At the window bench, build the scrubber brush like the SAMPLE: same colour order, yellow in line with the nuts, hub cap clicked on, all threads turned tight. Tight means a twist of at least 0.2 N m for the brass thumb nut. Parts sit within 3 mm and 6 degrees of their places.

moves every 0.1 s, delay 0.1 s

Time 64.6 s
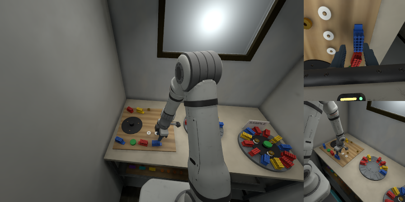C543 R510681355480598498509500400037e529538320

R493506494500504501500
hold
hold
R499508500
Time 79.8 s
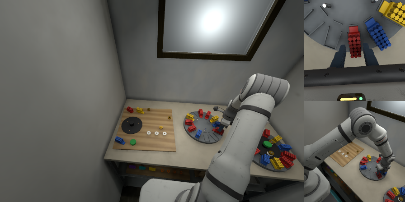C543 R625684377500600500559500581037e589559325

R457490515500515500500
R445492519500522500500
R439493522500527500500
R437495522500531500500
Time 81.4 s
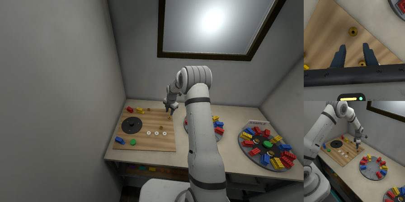C543 R532678410500600499563499422037e538558340

R442501521501537500500
R440502521500536501500
R438502522500535501500
R437503522501533500500
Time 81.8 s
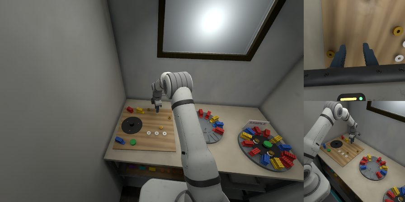C543 R507679419500600499514499401037e524566344

R437504522501530500500
R443506520501524501500
R451507518500519501500
R465507513500513500500
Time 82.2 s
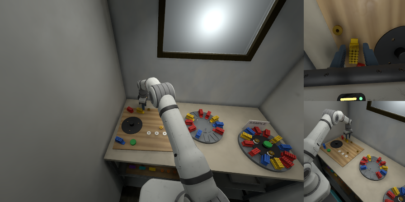C543 R482681428500600500474500403037e511581347

R477508508501508500500
R489505504
hold
hold
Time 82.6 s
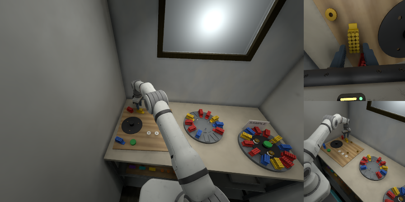C543 R473683431500600500464500407037e505593349

hold
hold
R500508500500501500500
R500516501
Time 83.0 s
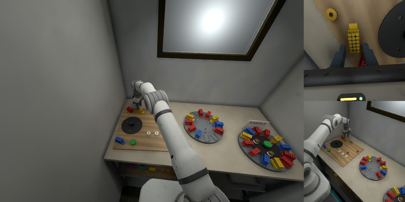C543 R473683431500600500464500407037e505593349

R500520500499501500500
R500517500
R500512500
R500508500501500500482
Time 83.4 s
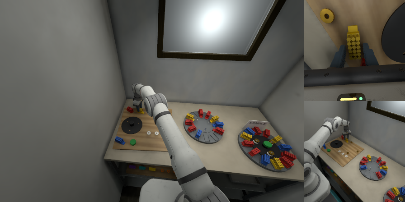C543 R473691431500600499463499407037e504598350

hold
R500502499
hold
hold
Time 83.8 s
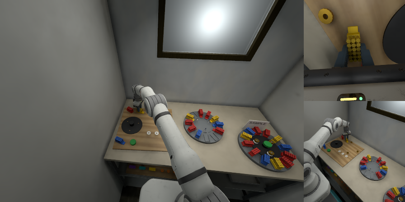C543 R473693431500600500463500407025e504599351

hold
R500501500500500500492
hold
hold
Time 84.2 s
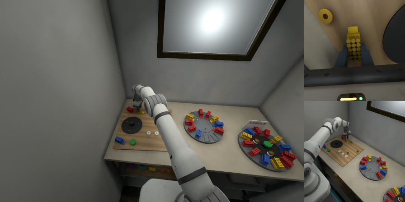C543 R473693431500600500463500407025e504599351

R501493500
R502485499
R510479495500498500500
R521479489500495500500
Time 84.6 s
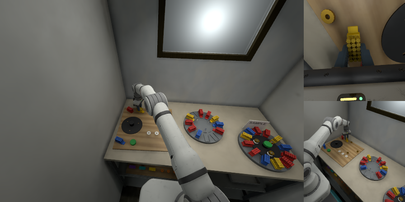C543 R474689430500600500463500407025e505597350

R535480481500490501500
R546482475501486500500
R553484471501482500500
R556488469501479500500
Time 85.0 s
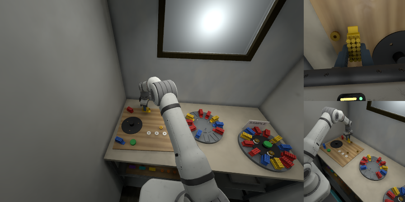C543 R490681422500600502479502402025e512577346

R557491469501476500500
R557492469501474500500
R557492469501473501500
R557493469501472501500
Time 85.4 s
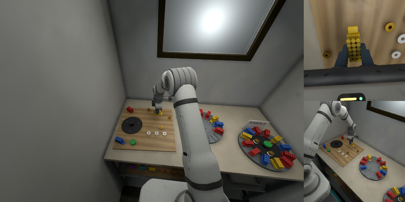C543 R514677409498600504515504401025e525559339

R557494469501471501500
R556495469501470501500
R556496469501470501500
R557497469500470501500
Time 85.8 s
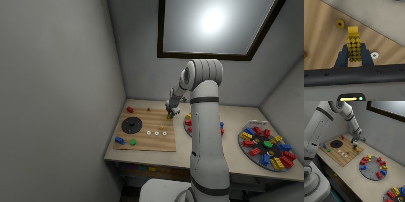C543 R538675396494600504555507417025e540548332

R557498469500470501500
R557498469500471501500
R557498468500472502500
R557499468500473502500
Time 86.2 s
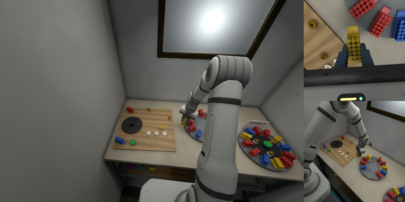C543 R563674383490600502584509447025e554544326

R557501468500476501500
R556502469500478501500
R551503472499482501500
R544505476499486500500
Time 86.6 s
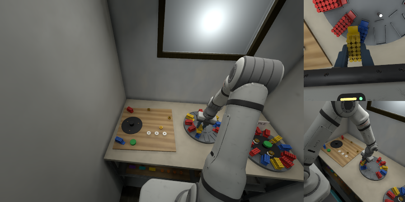C543 R587675369487599498597512478025e568542320

R531507483500491500500
R520508489500495500500
R510505495
hold
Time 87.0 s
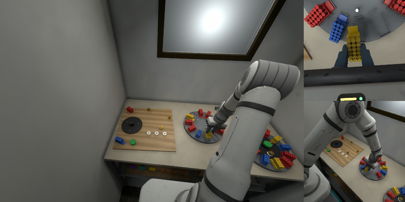C543 R599678363487599496599513490025e577544318

hold
hold
R500509500
R500518501
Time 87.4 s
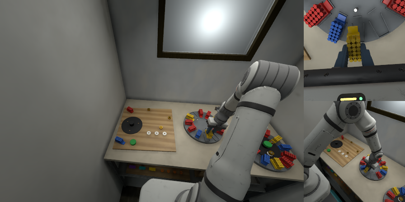C543 R599678363487599496599512490025e578545318

R501523502
R503522503
R506517505
R508511506501499498500
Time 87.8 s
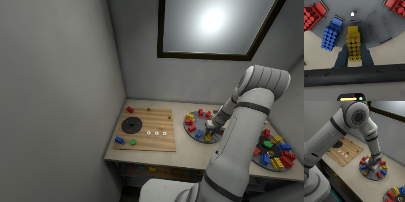C543 R600687364487599496599512490025e580550323

R505508504502499492500
R499505500504500487500
R499503500504500490500
R500501500502500497512
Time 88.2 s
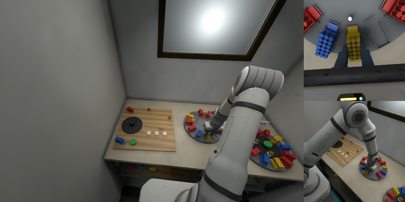C543 R601690365499600500600501491025e580552325

R500500500
hold
hold
R499499499
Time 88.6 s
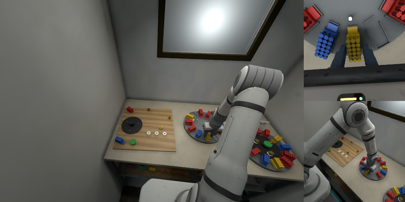C543 R601691365500600500600500491037e578551325

hold
hold
hold
hold
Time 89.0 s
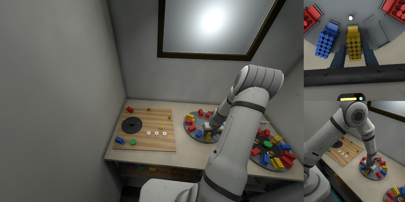C543 R601690364500600501600500491037e578551325

R500491500
R499483500
R493481500500499500500
R484484499500498500500
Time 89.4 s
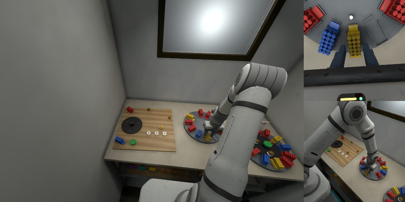C543 R600686364500600501600500491037e577548323

R469488499499495500500
R455490498500493500500
R443492498500490500500
R436493498500488500500
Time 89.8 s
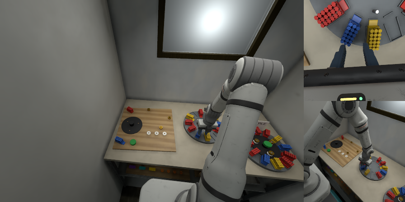C543 R585681364500600500600500499037e569543321

R433495498500486500500
R433496497500485500500
R433497497500484501500
R433498497500482501500
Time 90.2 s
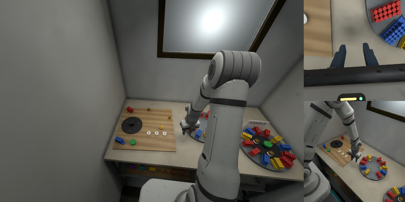C543 R557679363501600500598499520037e552538320

R433498498500481501500
R433498498500481501500
R433499498500481501500
R432499498500481500500
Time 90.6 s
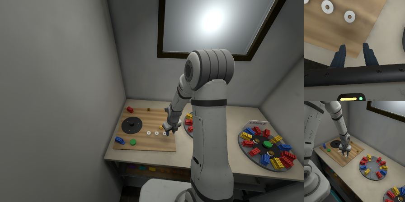C543 R528678362501600501589499545037e535537319

R432500498499481500500
R432501498499481501500
R433501498500482501500
R433501498500482501500
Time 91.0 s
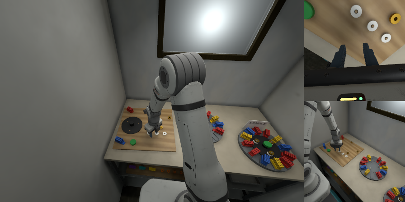C543 R499678360501600500573499568037e519539317

R432502499500483501500
R432503499500484501500
R432503498500485501500
R433504498500486501500
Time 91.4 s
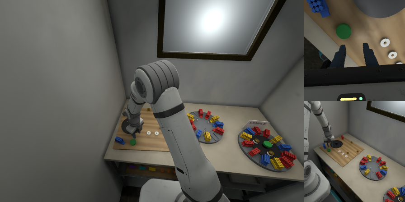C543 R471679359501600500554499584037e503543315

R439506498500489501500
R448507499500492500500
R462508500500494500500
R475508500500496501500
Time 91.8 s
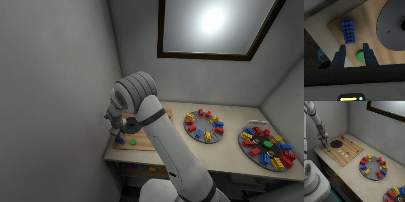C543 R446681358501600500541499591037e489551314

R488505500
hold
hold
hold
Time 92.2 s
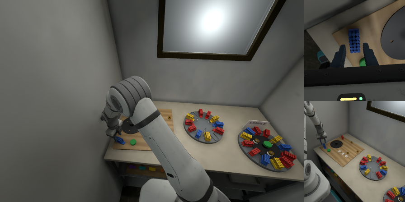C543 R442683358500600500539500592037e485555315

hold
R501508500500501500500
R501516500
R500520500500501500500
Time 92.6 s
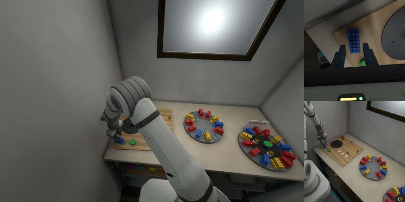C543 R442685358500600500540500592037e485556315

R500518500
R500514499
R500509499500500500482
R500504500
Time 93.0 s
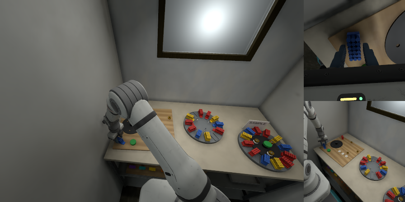C543 R442692358500600500540500592037e482560317

hold
R501501500
hold
hold
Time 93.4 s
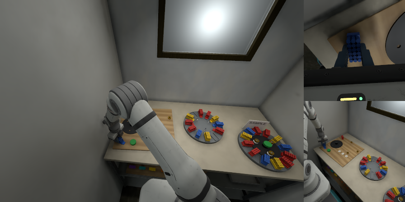C543 R442693358500600500540500592025e482561318

R500501500500500500492
hold
hold
R500493500
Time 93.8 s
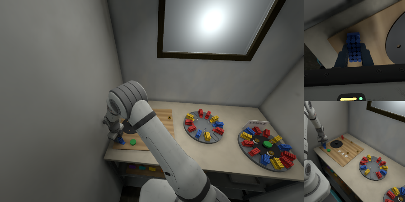C543 R442693359500600500540500592025e482561318

R502485500
R511479504500501500500
R523480509500502500500
R538482516500503500500
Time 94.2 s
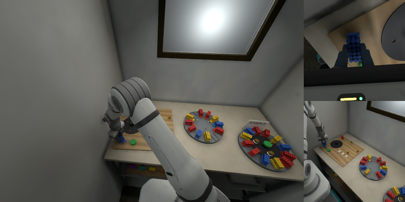C543 R445687360500600500541500591025e485557317

R550484520500505499500
R558486523501507498500
R560489524501507498500
R561491525501508498500
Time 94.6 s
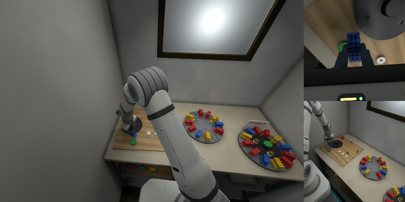C543 R467680368501600501548499588025e497550319

R562492525501509498500
R562493525501509498500
R562494525501509498500
R562494525501510498500
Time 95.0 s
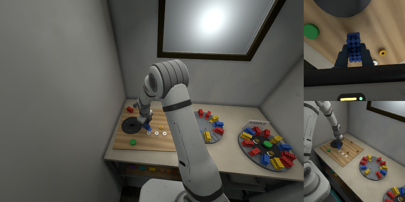C543 R493677379503600502559497581025e512546324

R562495525502511497500
R562496525502511497500
R562496525501511498500
R562497525500510498500
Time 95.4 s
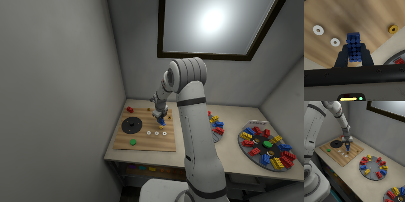C543 R520675390507600503571493570025e526546328

R562498525501510497500
R562498525501510497500
R562498525501510498500
R562499525500510498500
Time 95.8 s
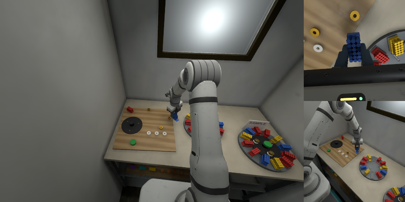C543 R547674400510600502580491559025e539549333

R562500525500509498500
R561501525501508498500
R561502524501507498500
R556504522500506498500
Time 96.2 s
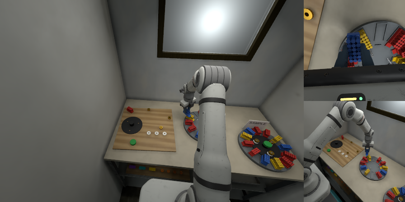C543 R573675411512599501587489548025e552557338

R548505519500504498500
R534507514501503499500
R522507509501502499500
R510504504
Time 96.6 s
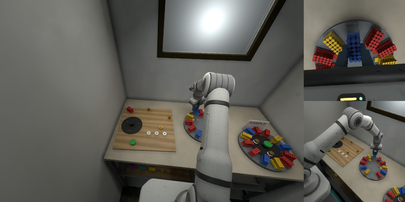C543 R591677418513599500590488542025e563567343

hold
hold
hold
hold
